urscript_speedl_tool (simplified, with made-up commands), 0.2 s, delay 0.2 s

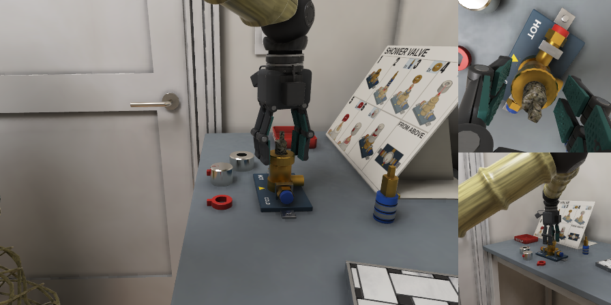R 94 191 552, 1 100 1, 97 -1 25, 62. Base. Camera 278, 0 33 94, 100 1 0

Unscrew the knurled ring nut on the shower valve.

speedl(in_tool([0.004, 0.002, 0.001, -0.02, 0.01, 2.10]), a=5)
rq_move(115)
set_base([0.000, 0.000, 0.00])
